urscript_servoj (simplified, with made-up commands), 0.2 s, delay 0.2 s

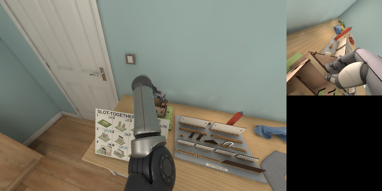R joints -45 121 126 60 -37 -73 125, 76 -672 140, -24 0 -97, -97 1 24, 0, tips 12 34 104, 19 46 105, 5 46 105, -9 36 47. Torso joints 795. Base. Head -75 40. Camera 73 -85 677, 20 -74 -64, -96 -27 0
servoj([-0.7845, 2.1078, 2.1949, 1.0411, -0.6532, -1.2809, 2.1736])
rq_move(255)
set_thumb([0.012, 0.034, 0.104])
set_index([0.019, 0.046, 0.105])
set_middle([0.005, 0.046, 0.105])
set_ring([-0.009, 0.036, 0.047])
set_torso([0.795])
set_base([0.000, 0.000, 0.0000])
set_head([-1.3008, 0.6983])

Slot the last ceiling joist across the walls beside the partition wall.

servoj([-0.7971, 2.0986, 2.2098, 1.0340, -0.6564, -1.2794, 2.1785])
set_thumb([0.015, 0.049, 0.098])
set_index([0.018, 0.037, 0.101])
set_middle([0.005, 0.038, 0.101])
set_head([-1.2989, 0.6986])
